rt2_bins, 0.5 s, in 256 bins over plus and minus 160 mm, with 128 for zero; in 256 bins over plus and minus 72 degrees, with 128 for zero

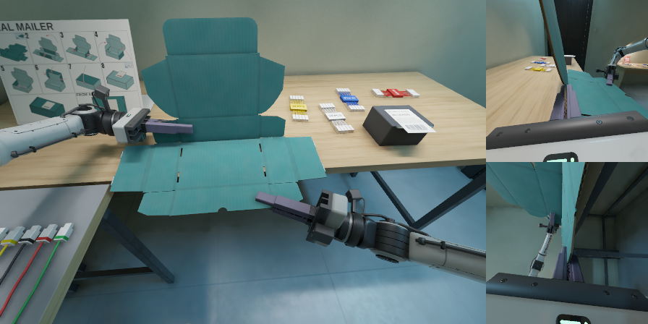R 399 -37 779, 37 93 -4, -9 -1 -100, 3. L 585 162 844, 8 -99 -13, -98 -10 19, 3. Base. Head 1 46. Camera 150 1 1159, 70 1 -72, 2 -100 0

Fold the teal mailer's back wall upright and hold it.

0 132 120 144 124 162 128 255 123 119 116 130 110 127 255 128 128 128 128 128
